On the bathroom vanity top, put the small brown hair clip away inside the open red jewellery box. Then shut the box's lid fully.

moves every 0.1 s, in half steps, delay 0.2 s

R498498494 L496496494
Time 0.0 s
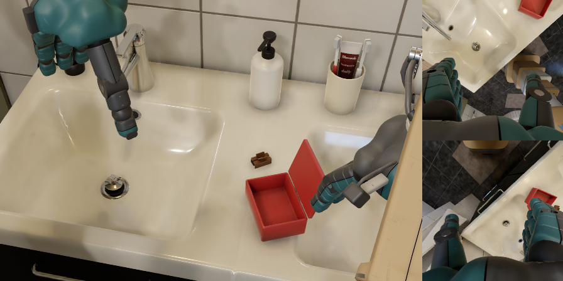C545 R558647355499600500445500584157t500404681i543593684m514593684r486593684l457593684e526611284 L458634412500600501554500416156t500597680i543407683m514407683r486407683l457407683e390544366

hold
L494496498
L492496500500500498500
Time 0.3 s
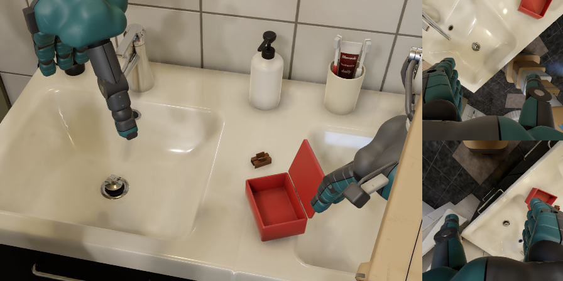C545 R558647356499600500445500584157t500404681i543593684m514593684r486593684l457593684e526610284 L458634412500600501554500416156t500597680i543407683m514407683r486407683l457407683e390544366

L488496500
L484496502500500496500
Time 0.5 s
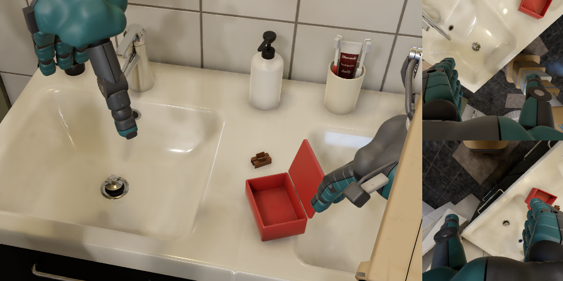C545 R558647356499600500445500584157t500404681i543593684m514593684r486593684l457593684e526610284 L457634413501600500554500416156t500597680i543407683m514407683r486407683l457407683e390544366

L482498504500502496500
L480500506500502494500
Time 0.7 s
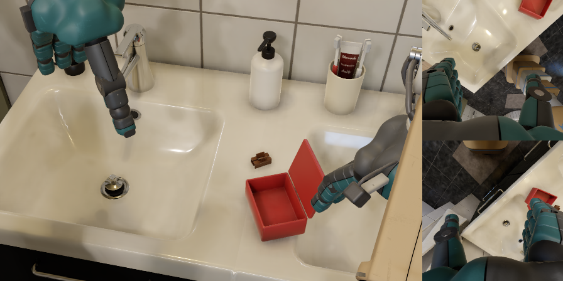C545 R558647356499600500445500584157t500404681i543593684m514593684r486593684l457593684e526610284 L456634413502600500554499416156t500597680i543407683m514407683r486407683l457407683e386547368

L480502506500502494500
L480504506500502494500
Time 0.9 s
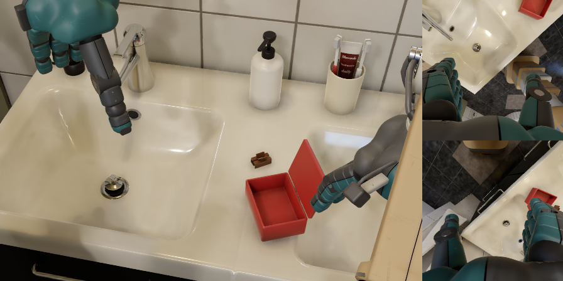C545 R558647356499600500445500584157t500404681i543593684m514593684r486593684l457593684e526610284 L455634415505600500553497416156t500597680i543407683m514407683r486407683l457407683e382551370

L482508508500502494500
L484512510502502494500
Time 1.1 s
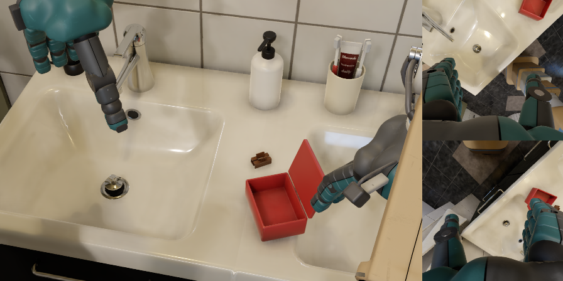C545 R558647356499600500445500584157t500404681i543593684m514593684r486593684l457593684e526610284 L453635417508600500553496415156t500597680i543407683m514407683r486407683l457407683e378557373

L486516510502502494500
L492520506500502492500e480562524
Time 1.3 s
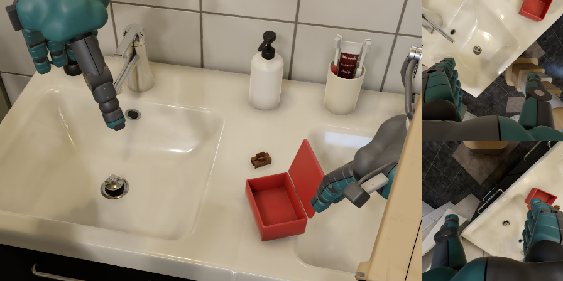C545 R558647356499600500445500584157t500404681i543593684m514593684r486593684l457593684e526610284 L453637419510599500552495415156t500597680i543407683m514407683r486407683l457407683e374564376

L498522506502502490500e484572524
L504526504502504490500e490582528
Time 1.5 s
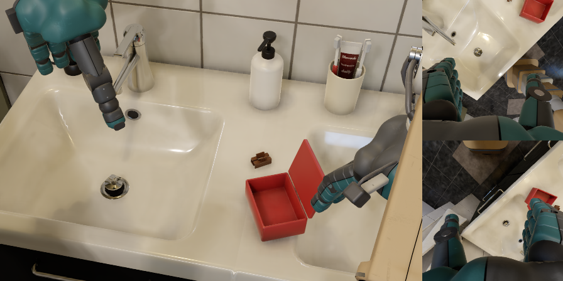C545 R558647356499600500445500584157t500404681i543593684m514593684r486593684l457593684e526610284 L453639420513599500551493414156t500597680i543407683m514407683r486407683l457407683e372571379

L512528504502504490500
L522528502504504490500
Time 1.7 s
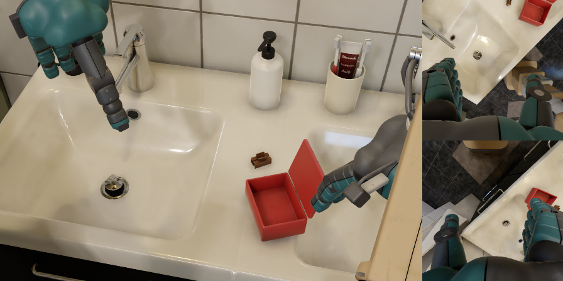C545 R558647356499600500445500584157t500404681i543593684m514593684r486593684l457593684e526611284 L455642422516599500550492414156t500597680i543407683m514407683r486407683l457407683e371578381

L534528499504504490500
L544526497504502488500
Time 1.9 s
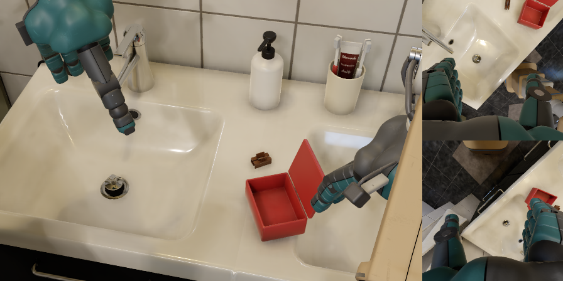C545 R558647356499600500445500584157t500404681i543593684m514593684r486593684l457593684e526611284 L458645423520598500548491413156t500597680i543407683m514407683r486407683l457407683e371587384

L554524493502502488500
L558520491502504490500
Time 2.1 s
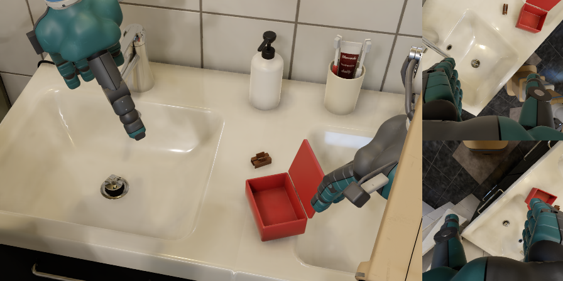C545 R558647356499600500445500584157t500404681i543593684m514593684r486593684l457593684e526611284 L463649423524597501547490412156t500597680i543407683m514407683r486407683l457407683e373598387

L564516487504504490500
L566512485504502490500
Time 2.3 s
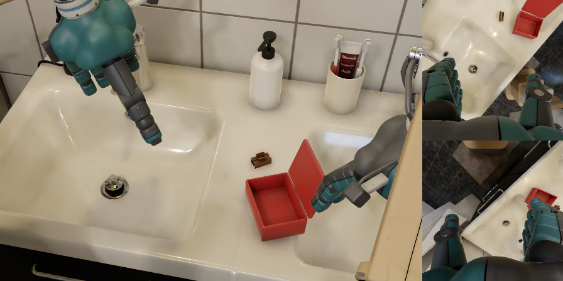C545 R558647356499600500445500584157t500404681i543593684m514593684r486593684l457593684e526611284 L470651422527596501545488412156t500597680i543407683m514407683r486407683l457407683e378609390

R496496492 L568508481502502492500
L566504479502502492500
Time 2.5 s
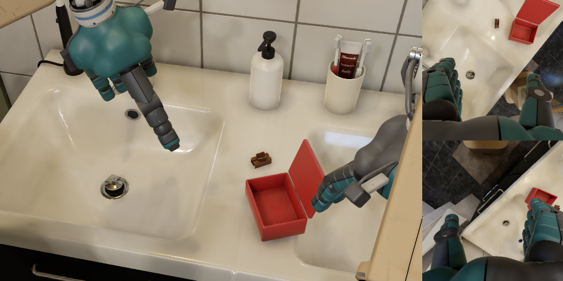C545 R558647356499600500445500584157t500404681i543593684m514593684r486593684l457593684e526611284 L477653421531595502544488411156t500597680i543407683m514407683r486407683l457407683e384618391

L564502479502502492500
L558498477504502494500
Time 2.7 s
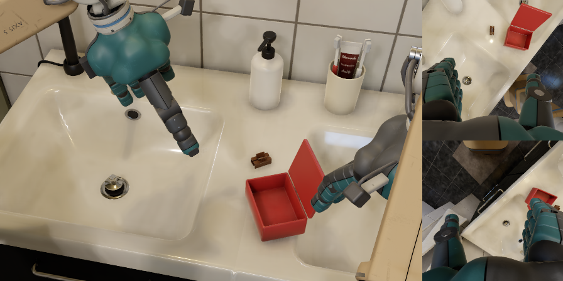C545 R558647356499600500445500584157t500404681i543593684m514593684r486593684l457593684e526611284 L485654419533594502543487411156t500597680i543407683m514407683r486407683l457407683e392625392

L552496477502502494500
L548494477502502494500
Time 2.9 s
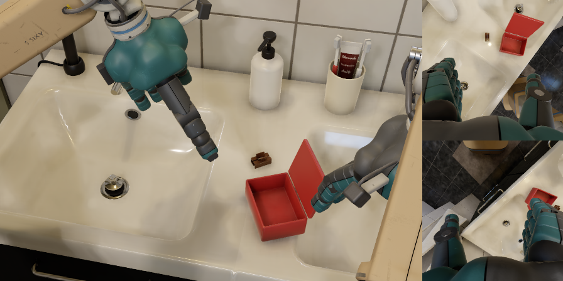C545 R558647356499600500445500584157t500404681i543593684m514593684r486593684l457593684e526611284 L491655417535594502542487410156t500597680i543407683m514407683r486407683l457407683e399631392

L540494479
L532492481502502496500
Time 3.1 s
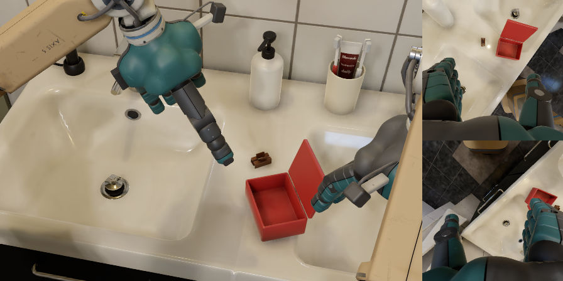C545 R558647356499600500445500584157t500404681i543593684m514593684r486593684l457593684e526611284 L497654415537593502541486410156t500597680i543407683m514407683r486407683l457407683e404634391

L522492486
L512494490
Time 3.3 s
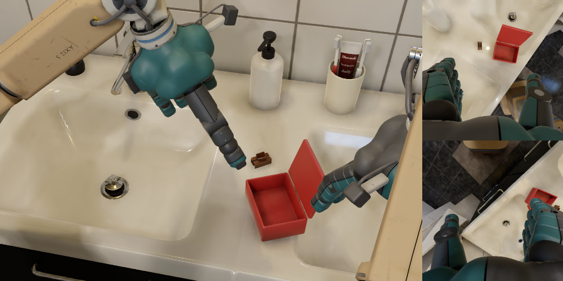C545 R558647356499600500445500584157t500404681i543593684m514593684r486593684l457593684e526611284 L501654413538592503540486410156t500597680i543407683m514407683r486407683l457407683e408637391

L504496494
hold
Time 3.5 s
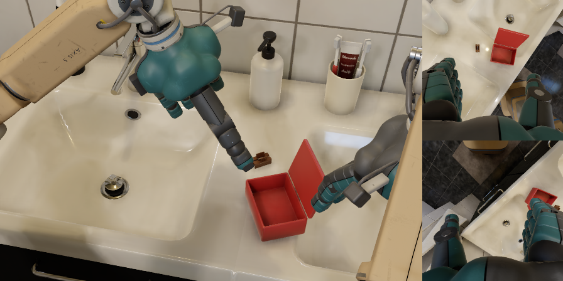C545 R558647356499600500445500584157t500404681i543593684m514593684r486593684l457593684e526611284 L502654412538592503540486409156t500597680i543407683m514407683r486407683l457407683e410637391

hold
hold
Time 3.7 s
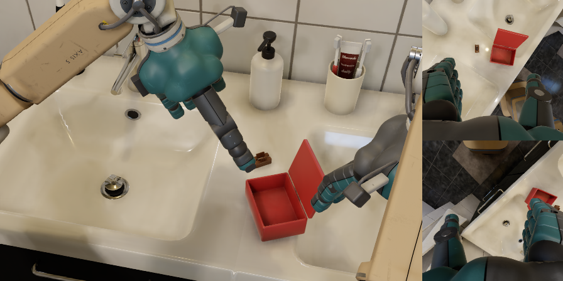C545 R558647356499600500445500584157t500404681i543593684m514593684r486593684l457593684e526611284 L502654412539592503540486409156t500597680i543407683m514407683r486407683l457407683e411638391

hold
L498494496
L498492494
L498492494
hold
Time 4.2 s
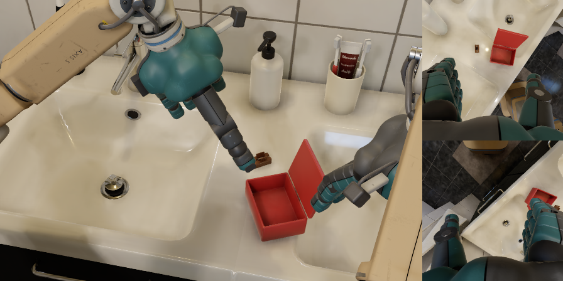C545 R558647356499600500445500584157t500404681i543593684m514593684r486593684l457593684e526611284 L502654412539592503540486409156t500597680i543407683m514407683r486407683l457407683e410637391

hold
L516516516506500502500t500496500i500504500m500504500r500504500l500504500
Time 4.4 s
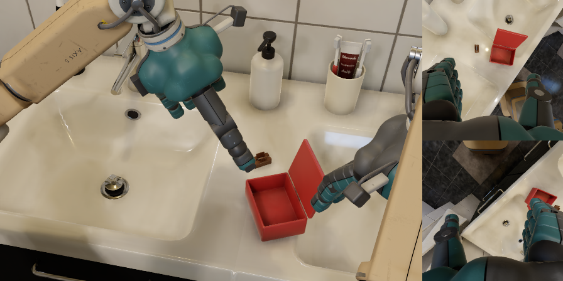C545 R558647356499600500445500584157t500404681i543593684m514593684r486593684l457593684e526611284 L502653412539592503540486409156t500597680i543407683m514407683r486407683l457407683e410637391

L535536535512500504500t500490500i500510500m500510500r500510500l500510500
L551550549512502510500t500488500i500512500m500512500r500512500l500512500
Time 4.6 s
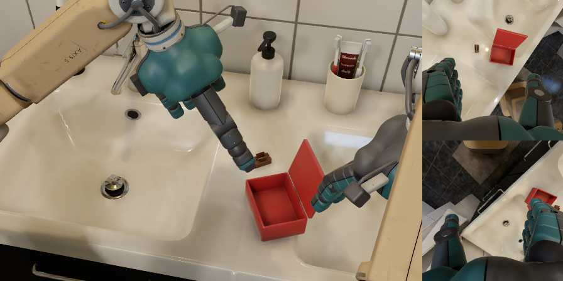C545 R557647355499600500445500584157t500404681i543593684m514593684r486593684l457593684e526611284 L504655414538592504540488409156t500596680i543408684m514408684r486408684l457408684e412639390

L559554557508500516500t500489500i500511500m500511500r500511500l500511500
L559554557502500522500t500490499i500511500m500511500r500511500l500511500
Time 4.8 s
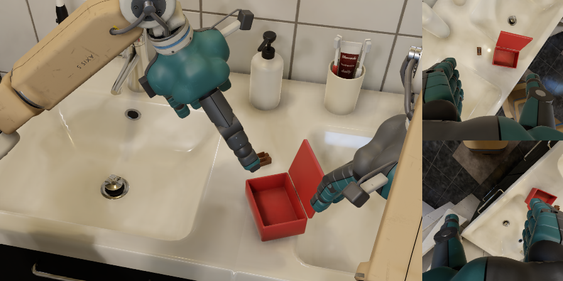C545 R558647356499600500445500584157t500404681i543593684m514593684r486593684l457593684e526611284 L507659417537593507540491409152t500591681i543413684m514413684r486413684l457413684e421643388

L553552551498500526500t500490499i500511500m500511500r500511500l500511500
L541546539494500526500t500490500i500511500m500511500r500511500l500511500
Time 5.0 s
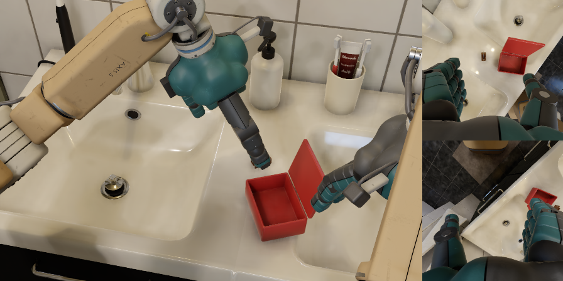C545 R558647356499600500445500584157t500404681i543593684m514593684r486593684l457593684e526611284 L514665424530595508540495408138t500584681i543420684m514420684r486420684l457420684e434644385

L530540528494500524500t500489500i500511500m500511500r500511500l500511500
L522534520494500522500t500489500i500511500m500511500r500511500l500511500
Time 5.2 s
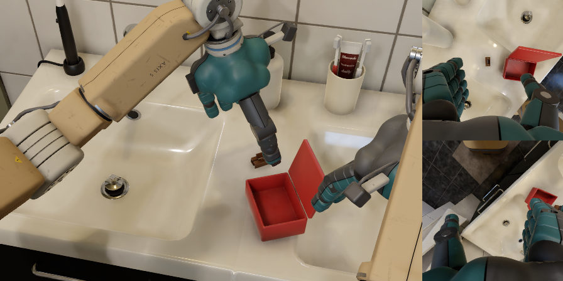C545 R558647356500600500445499584157t500404681i543593684m514593684r486593684l457593684e526611284 L520673431518598503539496408123t500577681i543429684m514429684r486429684l457429684e446640383

L516532512494500520500t500489500i500511500m500511500r500511500l500511500
L508528502496500516500t500489500i500511500m500511500r500511500l500511500
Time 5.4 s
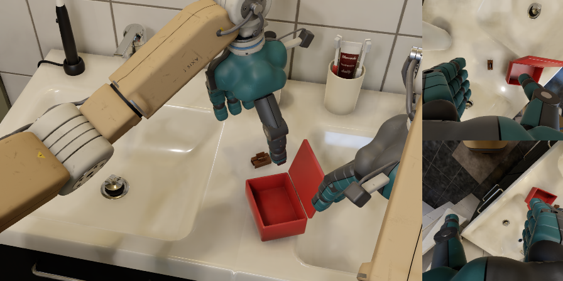C545 R558647356500600500445499584157t500404681i543593684m514593684r486593684l457593684e526611284 L523677434509600500539496408111t500572681i543435684m514435684r486435684l457435684e456634381

L500514496500500508500t500489500i500511500m500511500r500511500l500511500
L496500494502500502500t500489500i500510500m500510500r500510500l500510500
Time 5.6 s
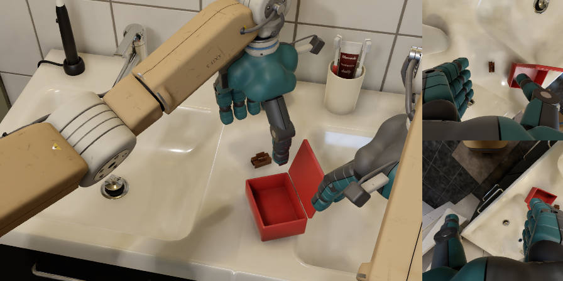C545 R558647356500600500445499584157t500404681i543593684m514593684r486593684l457593684e526611284 L524680435504600497539496408102t500568681i543440684m514440684r486440684l457440684e462627379

Lt500489500i500504500m500504500r500504500l500504500
Lt500500499
